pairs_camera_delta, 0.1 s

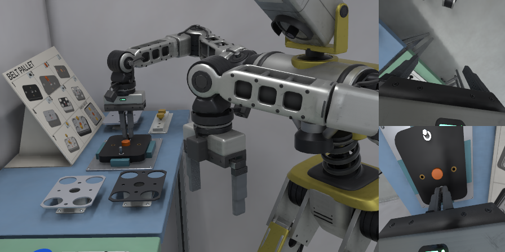R -177 20 1456, 5 95 31, -100 2 9, 6. L 45 119 871, 5 95 32, 59 23 -78, 110. Base. Camera 1373, -5 -95 -32

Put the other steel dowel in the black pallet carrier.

R: position x=+0 y=+0 z=+0 grip=+20 | L: position x=+0 y=+0 z=+0 | base forward=+0 left=+0 turn_left=+0.0
